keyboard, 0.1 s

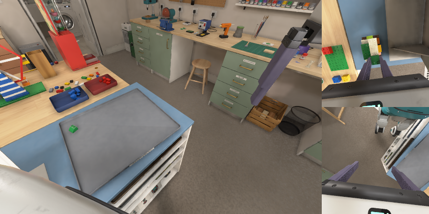R 269 180 183, 0 100 0, -94 0 34, 128. L -815 433 35, 0 100 1, 70 1 -72, 30. Base. Head 20 45. Camera 1368, 0 71 71, 100 0 0

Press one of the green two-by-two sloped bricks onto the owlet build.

L> z12
